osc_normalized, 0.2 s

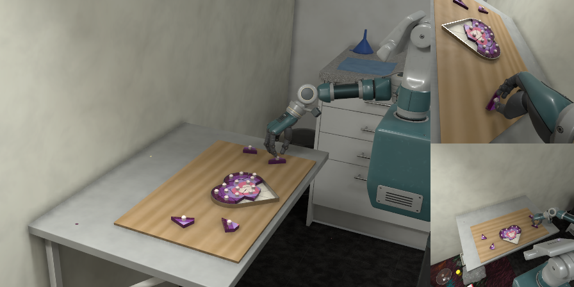R 474 -350 52, 0 -1 -100, 70 71 0, 14, tips 15 32 124, 24 61 126, 6 62 126, -10 40 66, -21 40 59. Base. Camera -103 1299 849, 41 -82 -41, -89 -45 2

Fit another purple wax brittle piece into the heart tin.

[-0.002, -0.003, -0.030, 0.000, 0.000, 0.000, 0.71, 0.000, 0.000, 0.000, 0.000, 0.000, 0.000, 0.000, 0.000, 0.000, 0.000, 0.000, 0.000, 0.000, 0.000, 0.000, 0.000, 0.000, 0.000]
